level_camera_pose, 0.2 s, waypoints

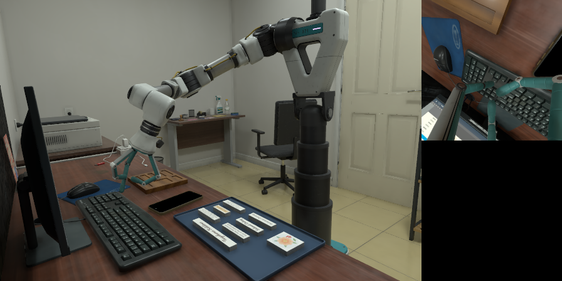R -294 298 811, -48 88 -4, 47 22 -86, 8, tips 0 0 199, 14 8 146, -14 8 146. Base. Camera 355, -1 18 98, 100 5 0
R427574453452588496547522414008t500500500i500500500m500500500 B500500500

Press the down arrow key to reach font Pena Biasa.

R427580453450587500547527416009
